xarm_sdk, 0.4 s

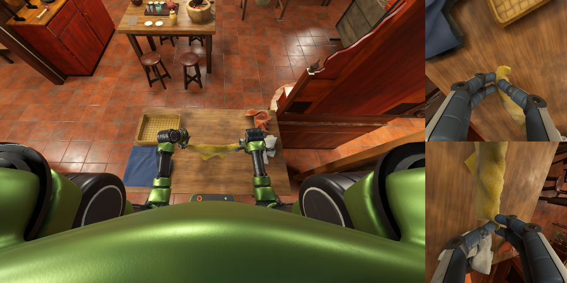R 449 -193 971, 49 13 -86, 81 32 50, 0, tips 0 -9 142, 12 6 145, -12 3 146. L 450 177 970, 0 0 -100, 82 -57 0, 1, tips 0 11 145, 12 -8 147, -12 -6 146. Base. Head 0 66. Camera 92 0 1813, 41 0 -91, 0 -100 0
right.set_servo_cartesian([448.6, -192.9, 971.0, 150.0, 2.8, 109.7])
right.set_gripper_position(0)
right.move_thumb(0.0, -8.6, 142.4)
right.move_index(11.5, 6.4, 145.1)
right.move_middle(-11.5, 3.3, 146.2)
left.set_servo_cartesian([449.5, 177.0, 970.3, -179.9, 0.3, 55.5])
left.set_gripper_position(6)
left.move_thumb(0.0, 11.3, 144.7)
left.move_index(11.5, -7.9, 146.7)
left.move_middle(-11.5, -5.6, 145.8)
base.move(0.0, 0.0, 0.0)
head.move(0.0, 65.8)

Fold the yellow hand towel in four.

right.set_servo_cartesian([490.3, -195.2, 931.2, 151.0, 3.6, 109.3])
right.move_thumb(0.0, 18.5, 125.3)
right.move_index(11.5, -15.6, 133.0)
right.move_middle(-11.5, -21.5, 131.1)
left.set_servo_cartesian([491.6, 175.7, 930.1, -180.1, 0.2, 55.5])
left.set_gripper_position(4)
left.move_thumb(0.0, -20.4, 123.8)
left.move_index(11.5, 19.8, 131.0)
left.move_middle(-11.5, 18.9, 131.1)
base.move(0.1, -0.1, 0.0)
head.move(0.1, 65.8)
